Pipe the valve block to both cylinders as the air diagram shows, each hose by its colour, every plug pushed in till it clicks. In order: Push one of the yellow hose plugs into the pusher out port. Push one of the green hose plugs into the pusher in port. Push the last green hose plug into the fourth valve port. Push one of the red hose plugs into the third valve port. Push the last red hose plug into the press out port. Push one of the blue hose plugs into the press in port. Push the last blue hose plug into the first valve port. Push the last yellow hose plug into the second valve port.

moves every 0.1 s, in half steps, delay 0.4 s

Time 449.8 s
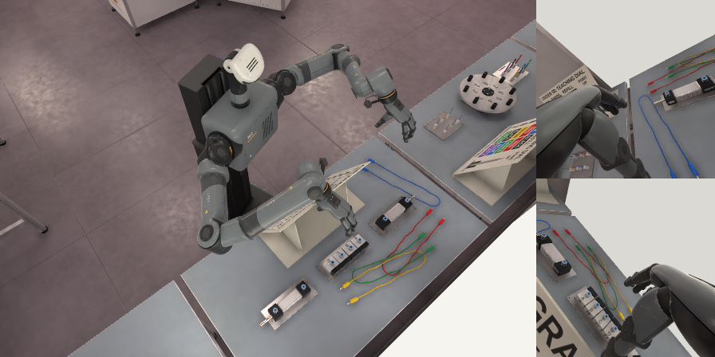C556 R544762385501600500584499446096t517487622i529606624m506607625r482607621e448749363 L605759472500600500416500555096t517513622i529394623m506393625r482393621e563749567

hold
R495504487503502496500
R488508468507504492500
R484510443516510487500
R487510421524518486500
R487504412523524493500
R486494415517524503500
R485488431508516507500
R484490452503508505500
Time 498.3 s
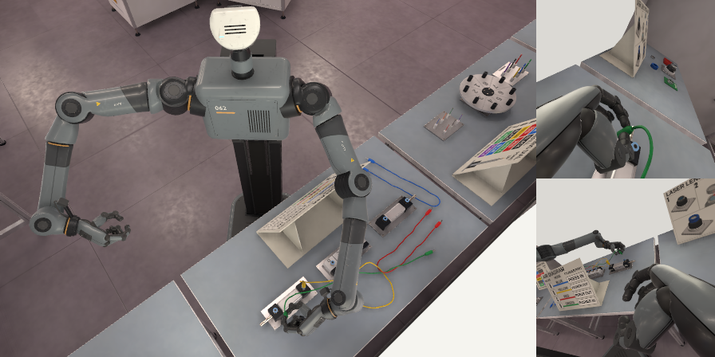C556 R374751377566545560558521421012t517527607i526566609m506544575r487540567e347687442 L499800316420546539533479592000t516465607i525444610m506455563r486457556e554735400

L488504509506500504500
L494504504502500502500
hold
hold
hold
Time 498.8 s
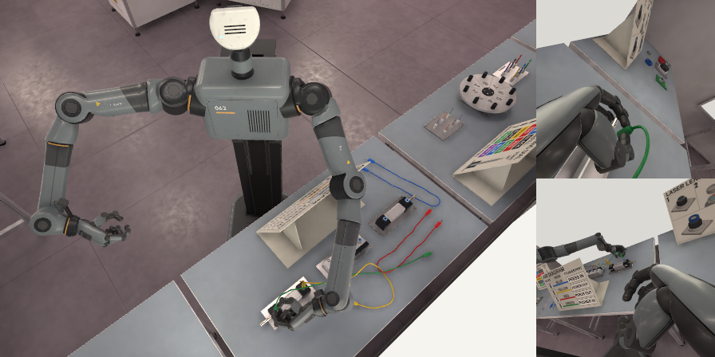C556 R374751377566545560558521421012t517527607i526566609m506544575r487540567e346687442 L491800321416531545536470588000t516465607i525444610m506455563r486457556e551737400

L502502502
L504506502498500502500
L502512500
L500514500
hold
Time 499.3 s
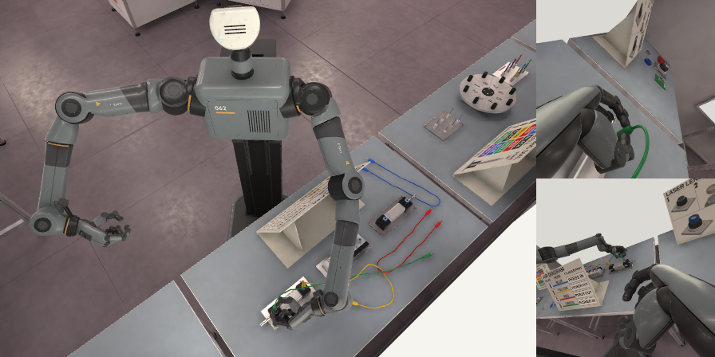C556 R374751377566545560558521421012t517527607i526566609m506544575r487540567e346687442 L491801322416530545536469588000t516465607i525444610m506455563r486457556e550738399

hold
Lt503491496i499512491
Lt504489495i499513490
L502504500t504486493i499516488
L502510500t505484493i499517487
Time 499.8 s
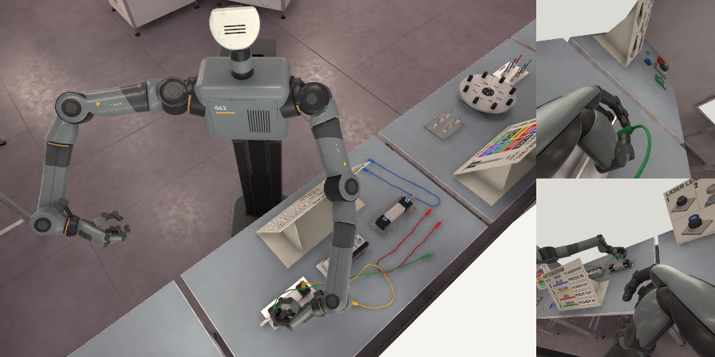C556 R374751377566545560558521421012t517527607i526566609m506544575r487540567e346687442 L491803322416529545536470588000t517465607i525444610m506455563r486457556e547738399

L500516498t505482491i499518485
L502514492498498500500e455498482
L502522498e449500487
L500522504502500500500i499518486e462502492
L502520506e486504497
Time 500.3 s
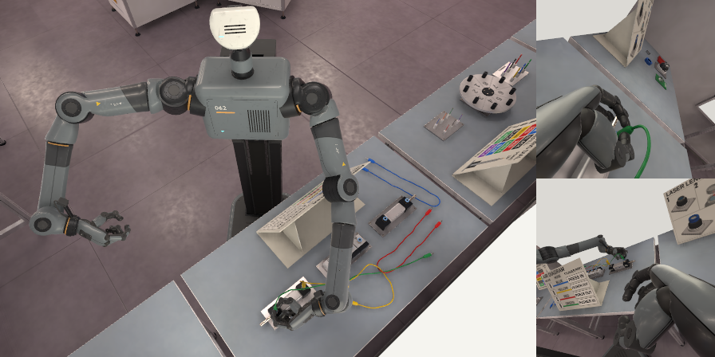C556 R374751377566545560558521421012t517527607i526566609m506544575r487540567e346687442 L491804322416529545537471588000t517465607i525444609m506455563r486457556e546738398

Le498504502
hold
hold
L496510506500502500500e496514510
L500514504500500500500e493526518
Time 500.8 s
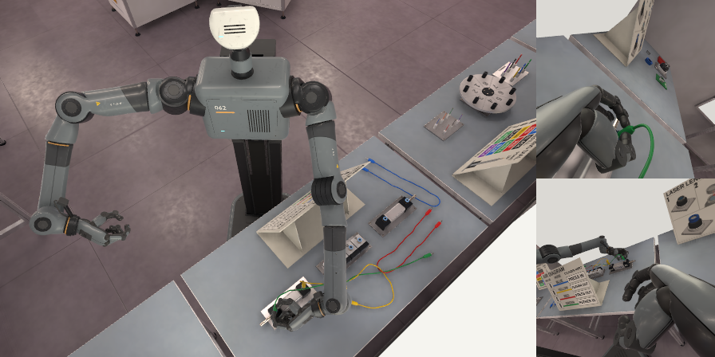C556 R374751377566545560558521421012t517527607i526566609m506544575r487540567e346688442 L491806322415529545537471588000t518466608i525444609m506455563r486457556e536738395

L502514504502498498500e493522516
Le496510508
Lt502481490i499517488e498504502
hold
Le502506504
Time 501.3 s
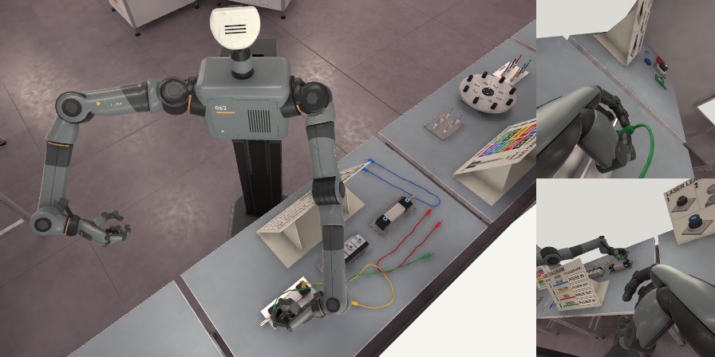C556 R374751377566545560558521421012t517527607i526566609m506544575r487540567e347687442 L491806322415529544537472589000t518466607i525444609m506455563r486457556e536740397

L502506502
L502498500
L500496500
hold
L502500500
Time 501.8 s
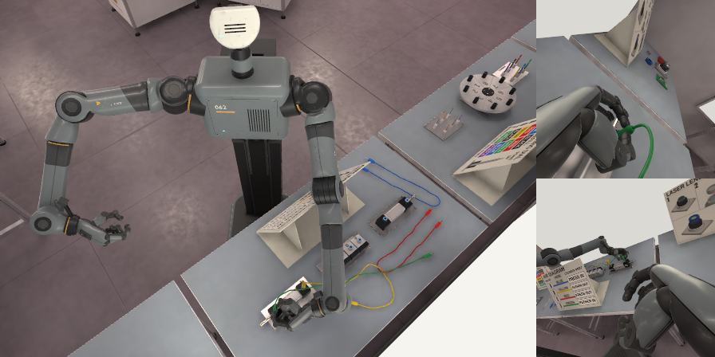C556 R374751378566545560558521421012t517527607i526566609m506544575r487540567e346687442 L491806322415530544536471589000t518466607i525444609m506455563r486457556e535741398

hold
Lt504486493i499513491
Lt501495498i499505497
L502500500t500501500i500499500
Lt500502500
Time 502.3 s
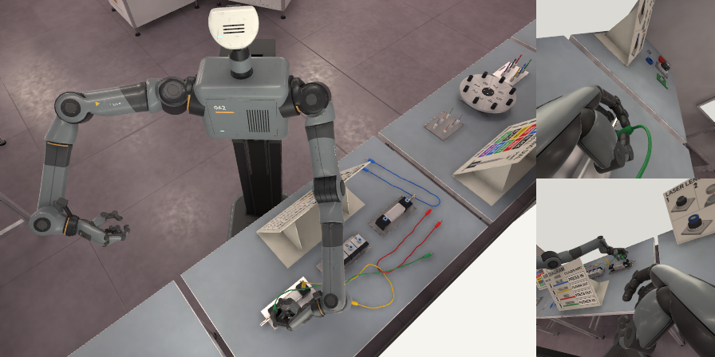C556 R374751377566545560558521421012t517527607i526566609m506544575r487540567e346687442 L491805322415530544536470588000t516465607i525445609m506455563r486457556e538745401

Lt500502500i500498500
Lt500503500i500497500
Lt501506501i501492500m500501502r500501502
Lt502510501i501491500m500501505r500501505
Lt502506500m500500506r500501505
Lt501501500m500500506r500501505
Lm500500505r500501505
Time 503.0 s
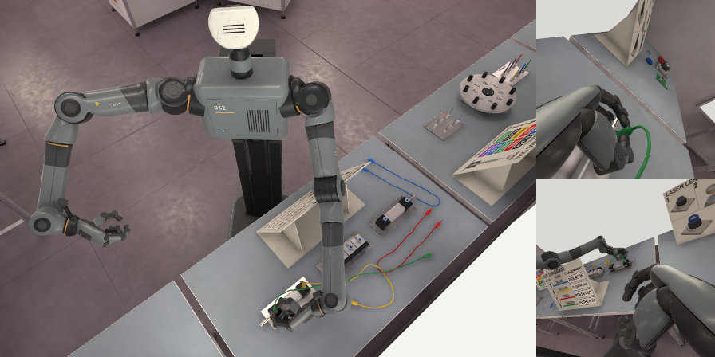C556 R374751377566545560558521421012t517527607i526566609m506544575r487540567e346687442 L491805322415530544536471589004t515468607i525441609m506455563r486457556e538745401

Lm500501505r500501505
hold
hold
L518490495
L537476490
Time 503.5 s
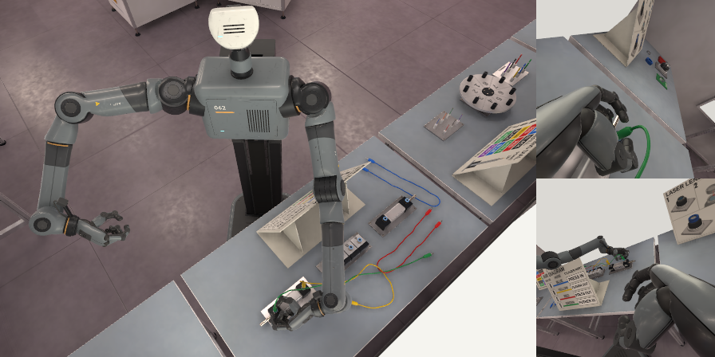C556 R374751377566545560558521421012t517527607i526566609m506544575r487540567e346687442 L491805322415530544536471589013t517474608i526433609m506456572r487459564e538745401

L559464485502500500500
L577460484504498494500
L591456486509492482500
L596462497518486469500
L592470507522484459500
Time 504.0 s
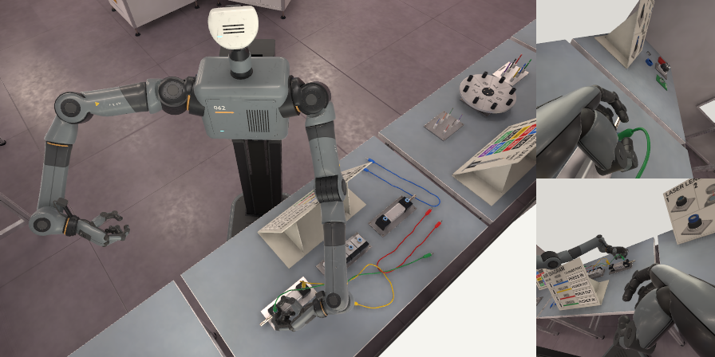C556 R374751377566545560558521421012t517527607i526566609m506544575r487540567e347687442 L494802321415530544536471589012t517474608i526433609m506456575r487460566e540745402

L588478508522482455500
L580484510520480455500
L572488512520482453500
L563490513518484453500
L563490515516484451500
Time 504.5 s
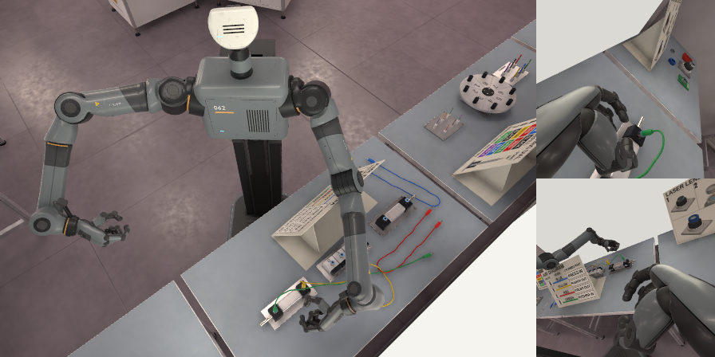C556 R374751377566545560558521421012t517527607i526566609m506544575r487540567e347687442 L517792319420543541520454587012t517474608i526433609m506456575r487460566e555745408

L565494519517484449500
L567498521515484449500
L565500521511488448500
L565500523511490448500
L567500525509492446500
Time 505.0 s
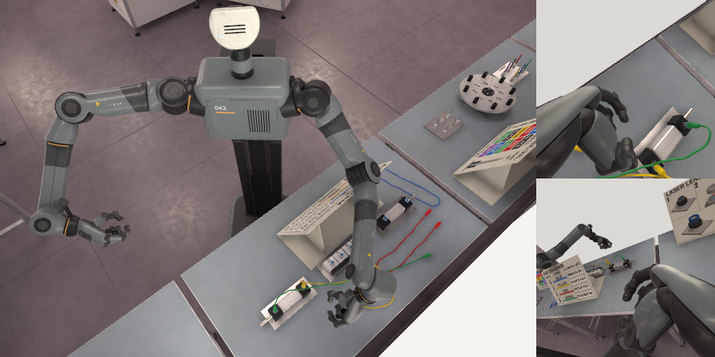C556 R374751377566545560558521421012t517527607i526566609m506544575r487540567e347687442 L537790322437568538481439577012t517474608i526433609m506456575r487460566e567741414

L569504529505496446500e524482509
L572508536503500446500
L578510538501502446500
L584512542497508446500
L588514548495514448500
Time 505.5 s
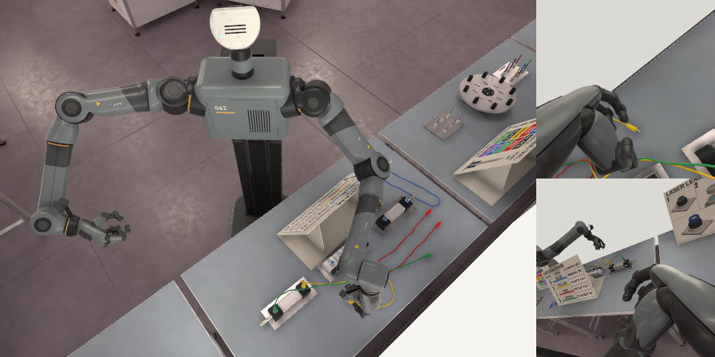C556 R374751377566545560558521421012t517527607i526566609m506544575r487540567e346687442 L556790328471587540445450567012t517474608i526433609m506456575r487460566e573737415

L588516552492520454500
L591520555492524460500
L591520557490526467500e549464570
L593522559489528473500e548452574
L593522559489528479500e542446574
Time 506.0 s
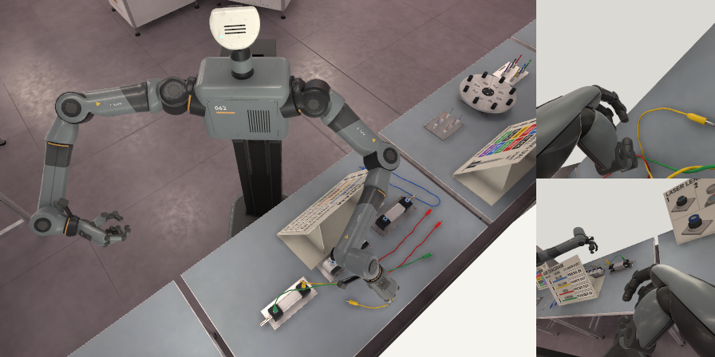C556 R374751377566545560558521421012t517527607i526566609m506544575r487540567e346687442 L579793338519591538431485570012t517474608i526433609m506456575r487460566e581733424

L591522559489528483500e533446566
L589524560491526490500
L589528562494524494500
L585528558496516496500
L578528552
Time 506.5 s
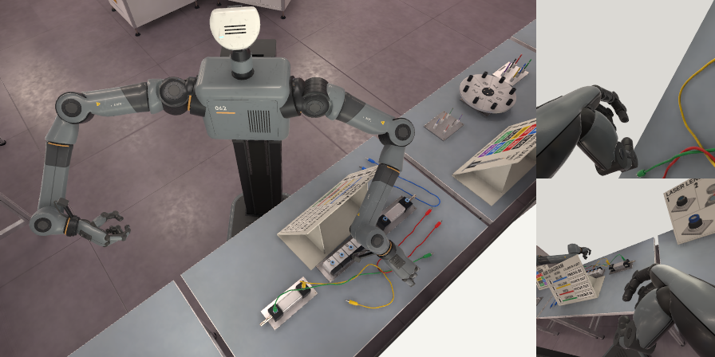C556 R374751377566545560558521421012t517527607i526566609m506544575r487540567e346687442 L606798353552583520449511585012t517474608i526433609m506456575r487460566e594723443

L562526543498502500500
L548526534
L531524524
L515522515
L506514506
